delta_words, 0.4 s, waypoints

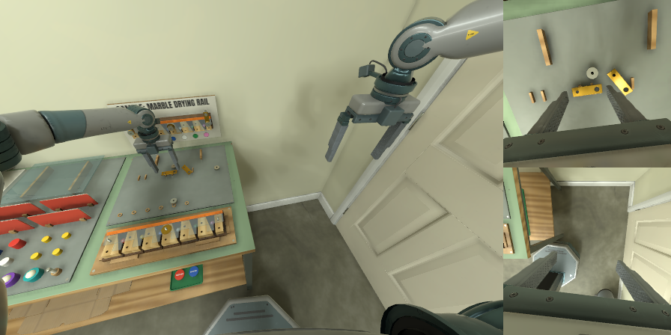R 290 319 360, 0 100 0, 100 0 7, 128. L -389 556 536, 0 100 0, 98 0 21, 82. Base. Camera 596, 0 72 70, 100 0 0

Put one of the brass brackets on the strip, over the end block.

R right 0 L down 21 tipaway 0 B500500500
